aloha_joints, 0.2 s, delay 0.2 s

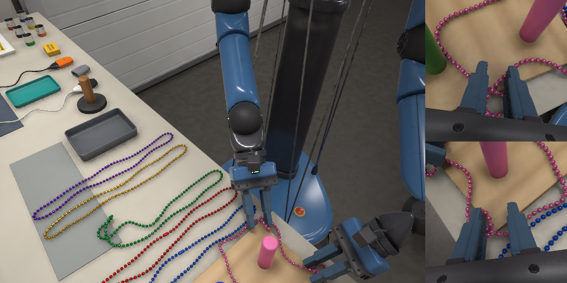R joints -28 3 69 10 -24 167, 522 41 36, 62 41 -67, 56 -83 0, 28. L joints 13 17 49 54 -59 86, 584 173 36, 42 -61 -67, -82 -57 0, 23. Torso joints 817. Camera 892 86 662, -63 -27 -73, -39 92 0
[0.225, 0.303, 0.860, 0.939, -1.025, 1.493, 0.24, -0.495, 0.053, 1.199, 0.172, -0.422, 2.920, 0.30, 0.817]

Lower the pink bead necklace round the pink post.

[0.225, 0.297, 0.879, 0.933, -1.032, 1.504, 0.30, -0.495, 0.050, 1.211, 0.169, -0.432, 2.924, 0.30, 0.817]
